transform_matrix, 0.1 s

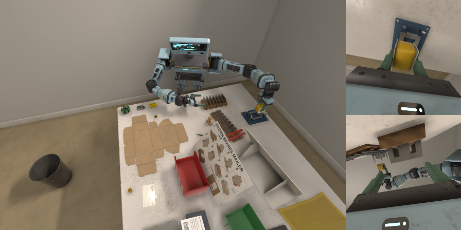R 481 146 93, -35 92 -19, -93 -36 0, 110. L 566 608 145, 0 0 -100, -92 -39 -1, 47. Base. Camera 1555 86 1107, -65 -12 -75, -15 99 -3
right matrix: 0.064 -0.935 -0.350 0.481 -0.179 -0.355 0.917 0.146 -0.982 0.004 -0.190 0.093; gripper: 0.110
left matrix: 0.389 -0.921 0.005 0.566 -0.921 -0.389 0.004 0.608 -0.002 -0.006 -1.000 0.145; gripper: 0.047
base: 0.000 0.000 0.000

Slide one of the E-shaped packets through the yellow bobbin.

right matrix: 0.065 -0.928 -0.366 0.472 -0.171 -0.372 0.912 0.156 -0.983 0.003 -0.183 0.080
left matrix: 0.389 -0.921 0.004 0.557 -0.921 -0.389 0.003 0.607 -0.001 -0.005 -1.000 0.128; gripper: 0.037
